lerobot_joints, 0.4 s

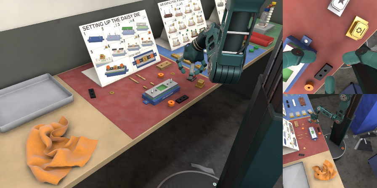R joints 84 -7 108 34 -78 123, 172 -288 81, 1 0 -100, -89 46 -1, 48, tips 0 -34 139, 27 16 137, -27 16 137. Torso joints 828. Base. Camera 198 678 656, 17 -79 -59, -97 -23 3
{"j1.pos": 83.9, "j2.pos": -7.0, "j3.pos": 107.6, "j4.pos": 33.5, "j5.pos": -77.9, "j6.pos": 123.1, "grip.pos": 32, "thumb_x.pos": 0.0, "thumb_y.pos": -34.0, "thumb_z.pos": 139.2, "index_x.pos": 27.3, "index_y.pos": 15.7, "index_z.pos": 136.8, "middle_x.pos": -27.2, "middle_y.pos": 15.7, "middle_z.pos": 136.8, "t1.pos": 827.8, "forward.pos": 0.0, "left.pos": 0.0, "turn_left.pos": 0.0}

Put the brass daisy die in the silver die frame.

{"j1.pos": 96.2, "j2.pos": 2.0, "j3.pos": 92.2, "j4.pos": 38.7, "j5.pos": -84.1, "j6.pos": 104.0, "grip.pos": 31, "thumb_x.pos": 0.0, "thumb_y.pos": -33.4, "thumb_z.pos": 139.1, "index_x.pos": 27.2, "index_y.pos": 15.7, "index_z.pos": 135.8, "middle_x.pos": -27.1, "middle_y.pos": 15.7, "middle_z.pos": 135.8, "t1.pos": 827.8, "forward.pos": 0.1, "left.pos": 0.0, "turn_left.pos": 0.0}
